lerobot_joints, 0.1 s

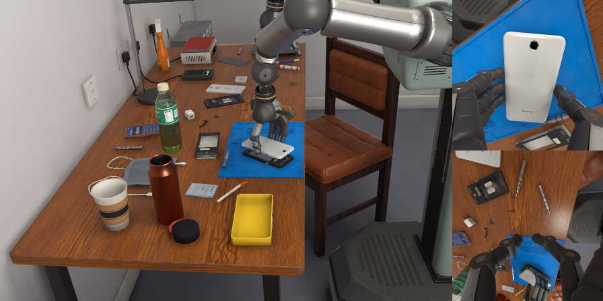R joints 137 56 -123 125 -78 15 -25, 468 -293 215, 17 0 -99, -99 1 -17, 13, tips 0 -17 145, 23 102 129, 0 14 147, -23 102 129. L joints 111 16 -124 105 -56 13 47, 490 64 50, -1 -3 -100, 64 77 -2, 72, tips 0 48 145, 23 -42 147, 0 -41 147, -23 -41 147. Torso joints 630. Base. Camera 505 1360 770, 8 -87 -49, -100 -4 -8
{"right_j1.pos": 136.8, "right_j2.pos": 56.3, "right_j3.pos": -123.2, "right_j4.pos": 125.2, "right_j5.pos": -77.7, "right_j6.pos": 15.1, "right_j7.pos": -24.9, "right_grip.pos": 10, "right_thumb_x.pos": 0.0, "right_thumb_y.pos": -16.7, "right_thumb_z.pos": 145.1, "right_index_x.pos": 23.0, "right_index_y.pos": 102.4, "right_index_z.pos": 128.9, "right_middle_x.pos": 0.0, "right_middle_y.pos": 14.0, "right_middle_z.pos": 146.5, "right_ring_x.pos": -23.0, "right_ring_y.pos": 102.4, "right_ring_z.pos": 128.9, "left_j1.pos": 110.9, "left_j2.pos": 15.9, "left_j3.pos": -124.4, "left_j4.pos": 105.2, "left_j5.pos": -56.1, "left_j6.pos": 12.6, "left_j7.pos": 47.5, "left_grip.pos": 57, "left_thumb_x.pos": 0.0, "left_thumb_y.pos": 48.4, "left_thumb_z.pos": 144.8, "left_index_x.pos": 23.0, "left_index_y.pos": -41.6, "left_index_z.pos": 146.7, "left_middle_x.pos": 0.0, "left_middle_y.pos": -41.3, "left_middle_z.pos": 146.7, "left_ring_x.pos": -23.0, "left_ring_y.pos": -41.4, "left_ring_z.pos": 146.9, "t1.pos": 629.8, "forward.pos": 0.0, "left.pos": 0.0, "turn_left.pos": 0.0}

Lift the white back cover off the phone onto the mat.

{"right_j1.pos": 136.8, "right_j2.pos": 56.5, "right_j3.pos": -123.2, "right_j4.pos": 125.3, "right_j5.pos": -77.7, "right_j6.pos": 15.0, "right_j7.pos": -25.0, "right_grip.pos": 10, "right_thumb_x.pos": 0.0, "right_thumb_y.pos": -17.0, "right_thumb_z.pos": 145.5, "right_index_x.pos": 23.0, "right_index_y.pos": 102.5, "right_index_z.pos": 128.8, "right_middle_x.pos": 0.0, "right_middle_y.pos": 13.6, "right_middle_z.pos": 146.6, "right_ring_x.pos": -23.0, "right_ring_y.pos": 102.5, "right_ring_z.pos": 128.8, "left_j1.pos": 110.5, "left_j2.pos": 12.3, "left_j3.pos": -122.8, "left_j4.pos": 103.7, "left_j5.pos": -56.7, "left_j6.pos": 13.4, "left_j7.pos": 50.1, "left_grip.pos": 45, "left_thumb_x.pos": 0.0, "left_thumb_y.pos": 41.9, "left_thumb_z.pos": 144.8, "left_index_x.pos": 23.0, "left_index_y.pos": -37.7, "left_index_z.pos": 146.5, "left_middle_x.pos": 0.0, "left_middle_y.pos": -36.4, "left_middle_z.pos": 146.6, "left_ring_x.pos": -23.0, "left_ring_y.pos": -37.6, "left_ring_z.pos": 146.8, "t1.pos": 630.2, "forward.pos": -0.1, "left.pos": 0.0, "turn_left.pos": 0.0}
